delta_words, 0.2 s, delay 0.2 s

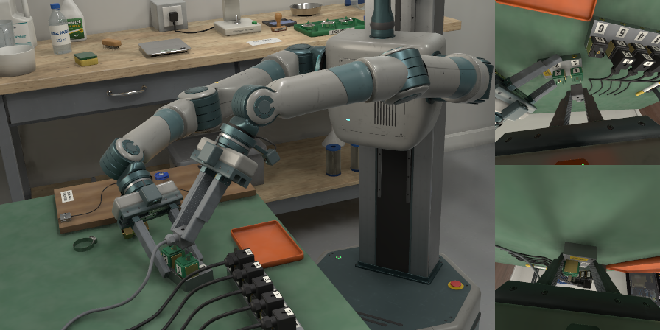R -167 648 1097, 47 58 -67, 82 0 58, 60. L -148 559 1057, -54 75 -39, 58 0 -81, 27. Camera 667, -2 38 92, 100 6 0

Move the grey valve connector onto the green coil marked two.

R right 2 down 16 away 2 tipaway 2 ccw 1 tipleft 1 close 10 L left 26 down 5 away 34 close 27
